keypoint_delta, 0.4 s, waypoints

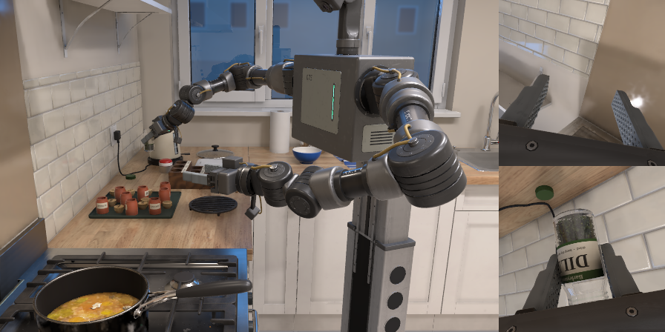R -410 377 1817, -73 60 33, -41 0 -91, 42. L -114 286 1010, -85 4 53, -53 0 -85, 70. Base. Camera 1496, 0 26 97, 100 -1 0

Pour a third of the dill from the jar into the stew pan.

R500498485484501473502501485 B500500500
